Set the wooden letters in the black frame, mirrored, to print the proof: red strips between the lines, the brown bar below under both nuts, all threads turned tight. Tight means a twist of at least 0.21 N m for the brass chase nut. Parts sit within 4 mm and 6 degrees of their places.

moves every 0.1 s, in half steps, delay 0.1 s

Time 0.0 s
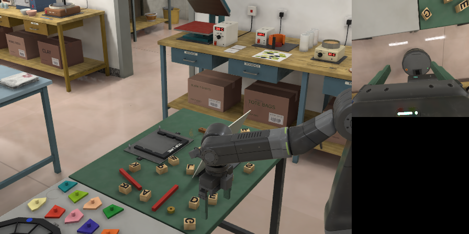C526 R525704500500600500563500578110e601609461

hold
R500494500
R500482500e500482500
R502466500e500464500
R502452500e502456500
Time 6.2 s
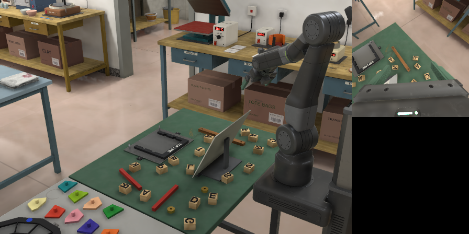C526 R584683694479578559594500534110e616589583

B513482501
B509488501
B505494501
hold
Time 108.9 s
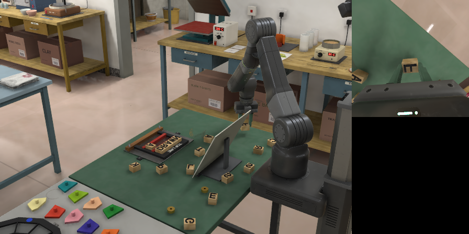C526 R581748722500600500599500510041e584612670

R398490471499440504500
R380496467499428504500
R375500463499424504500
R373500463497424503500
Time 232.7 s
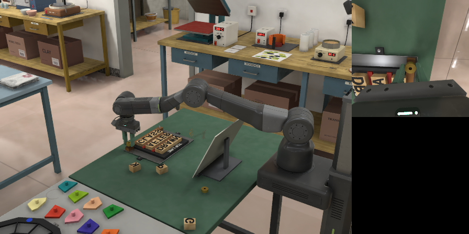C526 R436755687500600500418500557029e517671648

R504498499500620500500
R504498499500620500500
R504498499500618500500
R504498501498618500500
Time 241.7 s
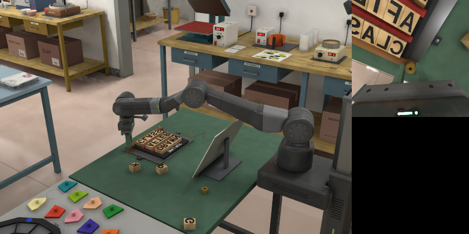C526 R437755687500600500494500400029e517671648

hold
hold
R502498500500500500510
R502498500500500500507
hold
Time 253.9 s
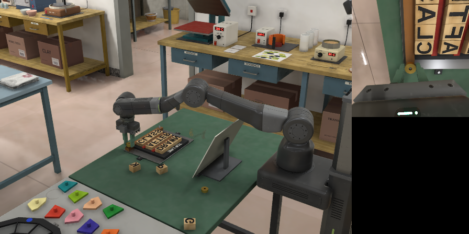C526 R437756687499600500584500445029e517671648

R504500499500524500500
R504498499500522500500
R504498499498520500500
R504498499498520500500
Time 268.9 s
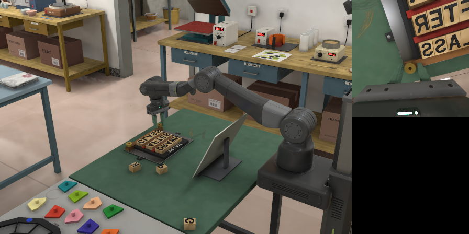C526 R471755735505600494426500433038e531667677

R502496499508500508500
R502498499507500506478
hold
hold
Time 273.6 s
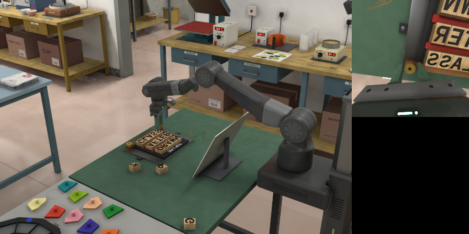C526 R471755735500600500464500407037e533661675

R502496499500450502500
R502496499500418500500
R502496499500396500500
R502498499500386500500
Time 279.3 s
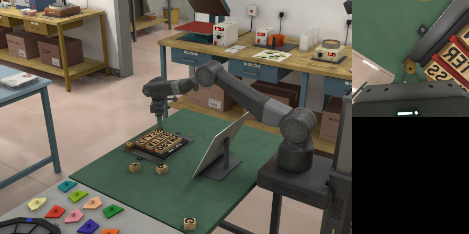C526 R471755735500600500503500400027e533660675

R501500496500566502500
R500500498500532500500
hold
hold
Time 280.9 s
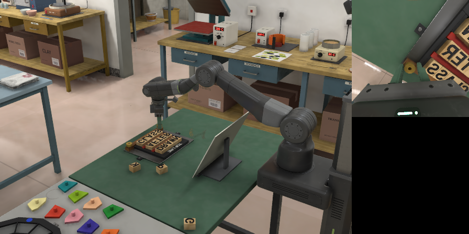C526 R471755735500600500518500402035e533660675

R502498499500382500500
R500500498500380500500
R502498499500380500500
R502498499500382500500
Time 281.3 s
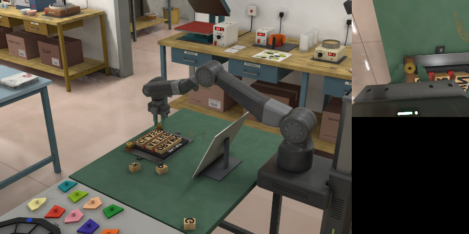C526 R471755735500600500588500452035e533660675

R502498499500382502500
R500498498500382502500
R502498500502382500500
R502498500502380500500
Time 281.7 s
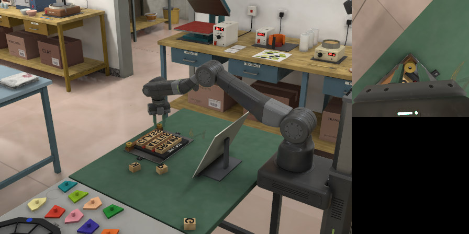C526 R471755735500600499593501538035e533660675

R502498499500380500500
R500498498500382500500
R500498498500382500500
R502498499500382500500
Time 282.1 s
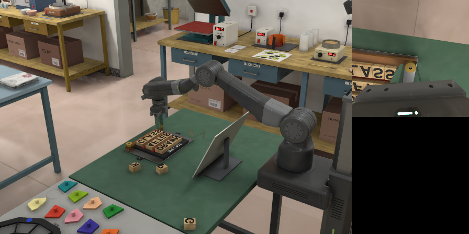C526 R471755735500600500529500596035e533660675

R502498499500382500500
R502498499500382500500
R502498499500380502500
R502498499500380502500
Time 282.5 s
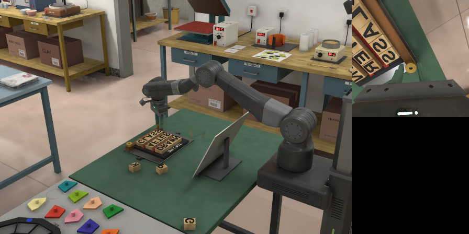C526 R471755735500600499444501583035e533660675

R502498500502382500500
R500498500502382500500
R500500498500384500500
R502498499500398500500
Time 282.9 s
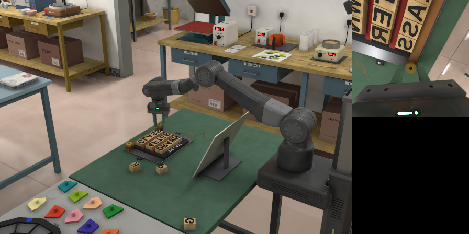C526 R471755735500600500400500509035e533660675

R502498499500418502481
R502498499500452502500
R502498499500482500500
hold
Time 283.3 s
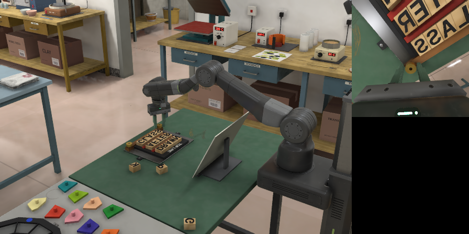C526 R472755735500600499408500460035e533660675

hold
hold
R502498499500506500500
R502498499500534500500
R502498499500566500500
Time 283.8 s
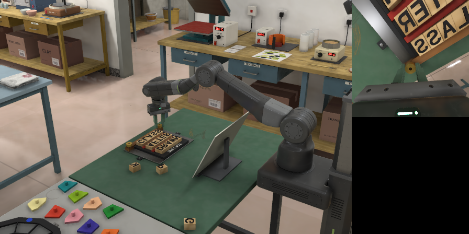C526 R471755735500600499408500461027e533660675

R502498499500594500500
R502498499500610500500
R504498499500618500500
R504498499500620498500
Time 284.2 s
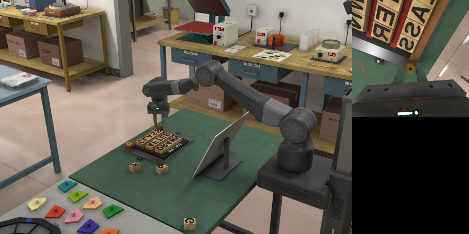C526 R471755734499600500403500524027e533660675

R504498499500620498500
R504498499498618500500
R506498499498618500500
R507498498499620498500
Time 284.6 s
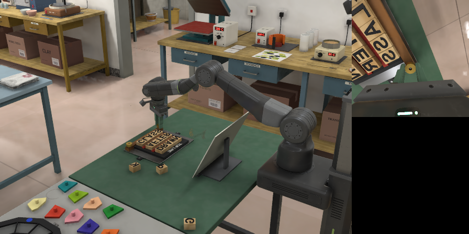C526 R471755735499600500457500590027e533660675

R507500498499620498500
R507500496498620500500
R507500496498620500500
R507500496498618500500
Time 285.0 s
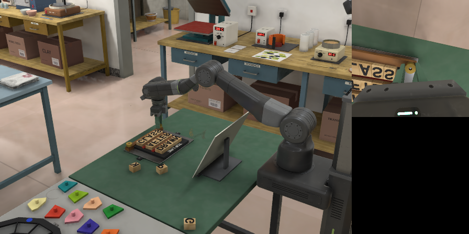C526 R471755735499600501544500590027e533660675

R505500495498618500500
R505500495496620499500
R505500495498620500500
R505500495498620501500
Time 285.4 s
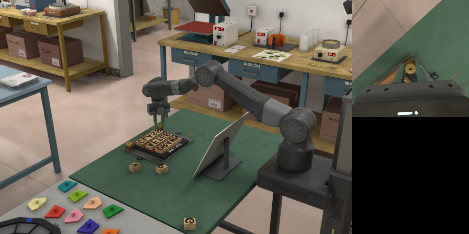C526 R471755735500600501597500523027e533660675

R503500495498618501500
R503500495498618500500
R503500495498620500500
R501500494498620501500
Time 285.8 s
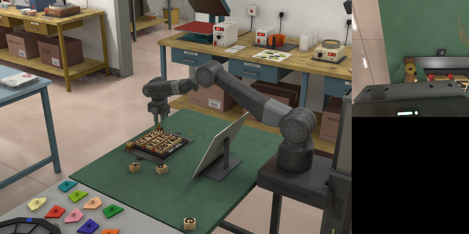C526 R471755735500600500579500439027e533660675

R501500494498618501500
R501500496498616501500
R501500496500604500500
R501500496500584500500
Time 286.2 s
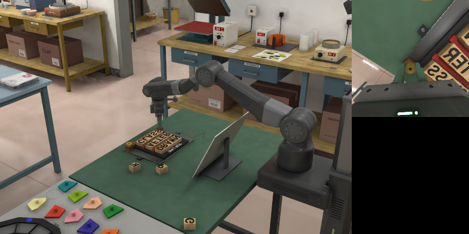C526 R472755735500600500503500400027e533660675

R501500496500548500500
hold
R500500498500502500500
hold
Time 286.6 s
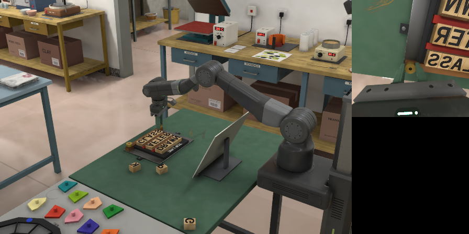C526 R472755735500600500464500407027e533660675

R500500498500500500510
R500500498500500500508
hold
hold
hold
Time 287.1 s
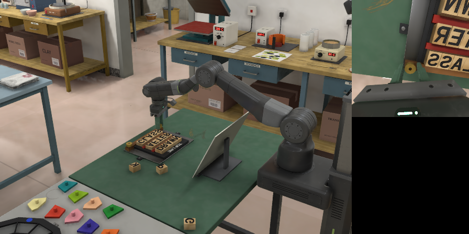C526 R471755735500600500464500407035e533660675

R502496499
R502496499500494502500
R502496499500466502500
R502498500500434500500
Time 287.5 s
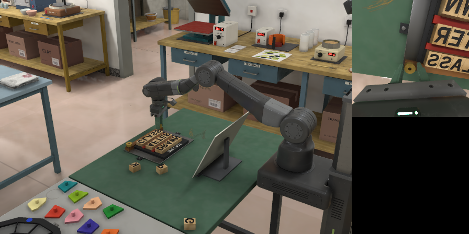C526 R471755734499600500468500405035e533660675

R502498499500406500500
R502498499500390500500
R502498499500384500500
R502498499500382500500
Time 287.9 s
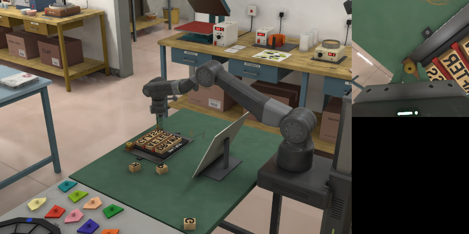C526 R471755735500600500539500408035e533660675

R502498499500380500500
R502498499500380502500
R500498498500382502500
R502498500502382500500
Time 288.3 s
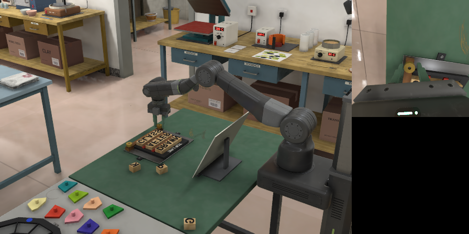C526 R472755734500600499596500473035e533660675

R502498500502382500500
R500498498500382500500
R500498498500382500500
R502500499500380500500
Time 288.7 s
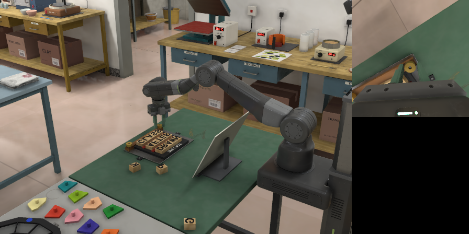C526 R471755735500600500582500557035e533660675

R502498499500380500500
R502498499500382500500
R502498499500382500500
R502498499500382500500
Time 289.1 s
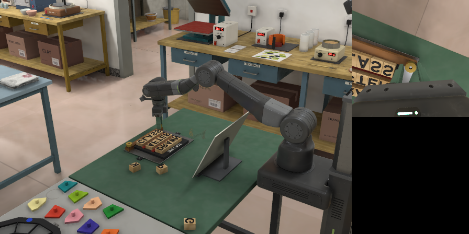C526 R472755735500600499507501600035e533660675

R502498500501382502500
R500498500501380502500
R502498499500380500500
R502500499500382500500
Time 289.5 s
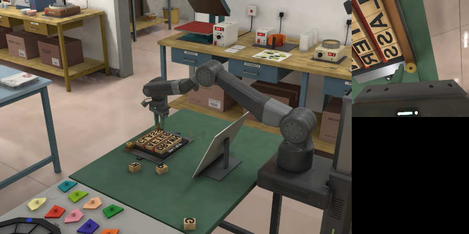C526 R471755735500600500427500568035e533660675

R500498498500382500500
R500498498502384500500
R502498499502398500500
R502498499500418500481
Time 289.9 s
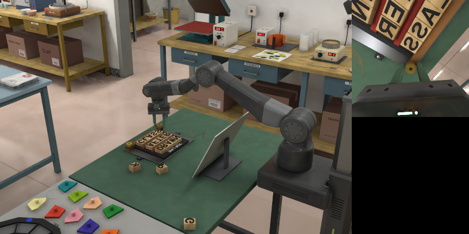C526 R471755734500600500401500488035e533660675

R502498500500452500500
R502498500500482502500
hold
hold
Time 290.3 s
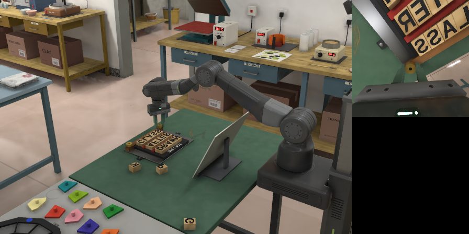C526 R471755735500600500409499459027e533660675

hold
R502498499500506500500
R502498499500534500500
R502498499500568500500
R504498499500594500500
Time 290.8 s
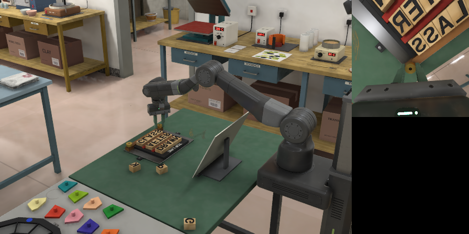C526 R471755735500600500403500475027e533660675

R504498499500610500500
R504498499498618500500
R504498499498620500500
R504498499498620500500
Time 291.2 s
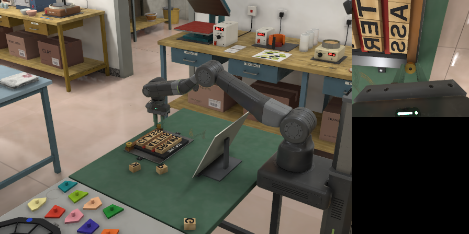C526 R471755735499600500416500554027e533660675

R506498499498620500500
R507498498498620500500
R507498498498620500500
R507498498498620500500
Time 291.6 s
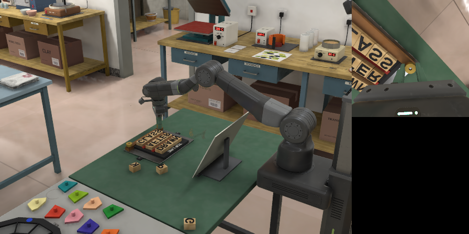C526 R471755735499600500489500599027e533660675

R507498498498620500500
R507498496498620500500
R507498496498620500500
R507498496498620500500
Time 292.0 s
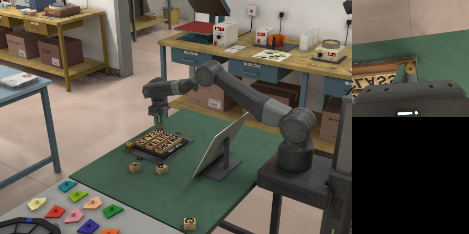C526 R471755735500600501570500571027e533660675

R505498495498620500500
R505498495498620501500
R505498495498620501500
R505498495498620501500
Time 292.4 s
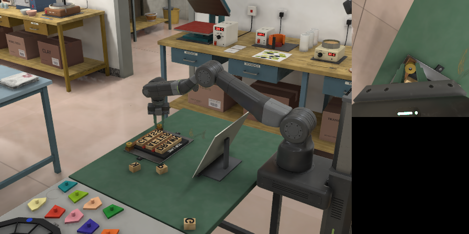C526 R471755735500600501600500490027e533660675

R503498495498620501500
R503498495498620501500
R503498495498620501500
R503498495498620501500
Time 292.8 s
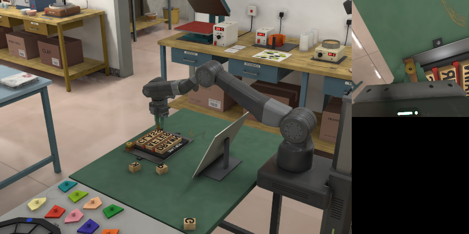C526 R471755735500600500555500417027e533660675

R503498497498618500500
R503498497498604500500
R503498497500584500500
R503498497500548500500
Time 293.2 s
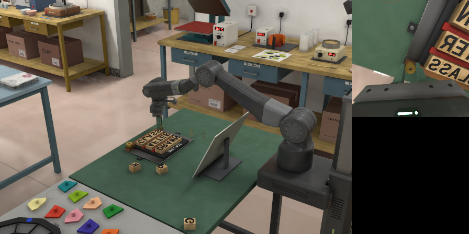C526 R471755735500600500477500403027e533660675

hold
R503498497500502500500
hold
R503498497498500500510
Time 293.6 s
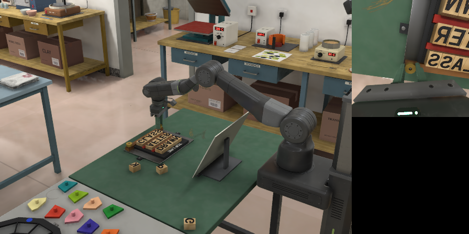C526 R471755735500600500464500407027e533660675

R503498497500500500508
hold
hold
hold
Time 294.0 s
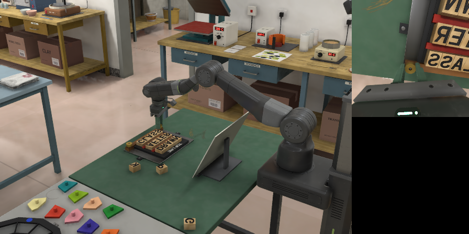C526 R472755735500600500463500407035e533660675

hold
R500500500500494500500
R500498500500468500500
R502498499500438500500
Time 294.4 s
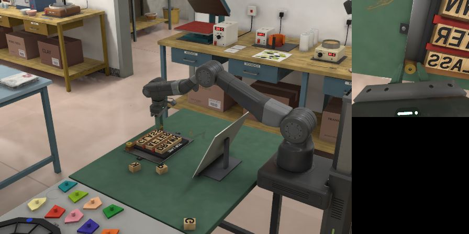C526 R471756735500600500468500405035e533660675

R502496499500414502500
R502498499500396502500
R502498500500388500500
R502498499500388500500
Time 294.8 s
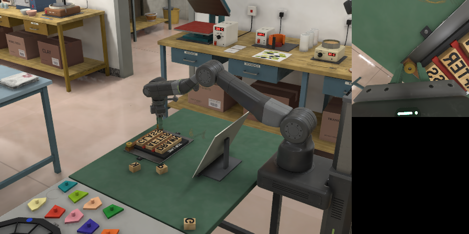C526 R472755735499600500535500406035e533660675

R500498498500388500500
R500498498500388500500
R502498499500388500500
R502498500500388500500
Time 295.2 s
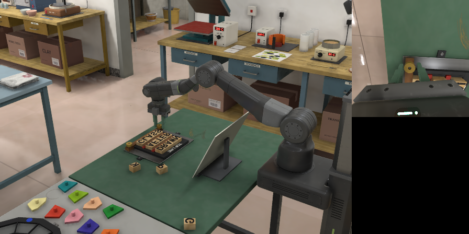C526 R471755734500600499593500463035e533660675

R502498500502388500500
R502498499500386500500
R500496498500386500500
R500498498500388502500
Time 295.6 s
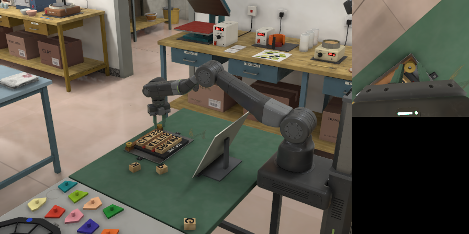C526 R472755735500600500589500545035e533660675

R502500499500388502500
R502498499500388500500
R502498499502388500500
R500498498502390500500
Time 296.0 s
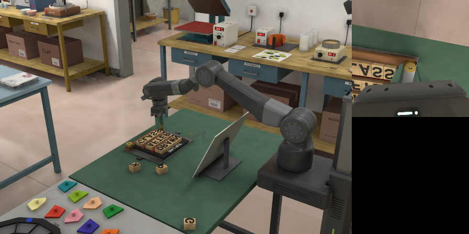C526 R471755735500600499526501597035e533660675

R502498500500404500500
R502500499500424500481
R502498499500456500500
R500496498500484500500
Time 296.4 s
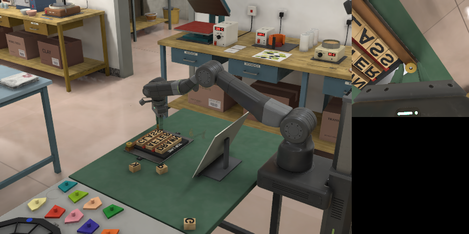C526 R472755735500600500462500593035e533660675

hold
hold
hold
R503498497500506500500
R503498497500528500500
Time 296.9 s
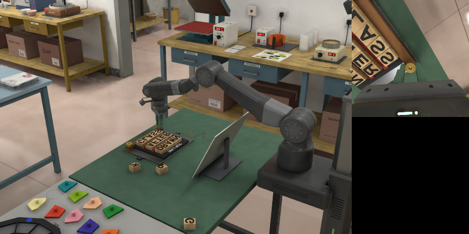C526 R471755735500600500460500591027e533660675

R503498497500556500500
R503498497500580500500
R503500497500596500500
R503500497500604500500
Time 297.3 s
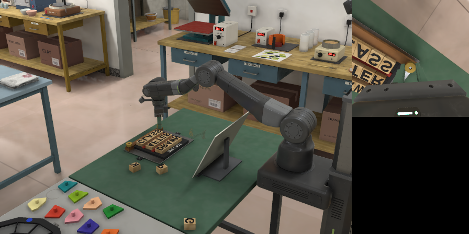C526 R471755735500600500504500600027e533660675

R503500497500606500500
R503500497500606500500
R503500497498604500500
R503500497498604500500
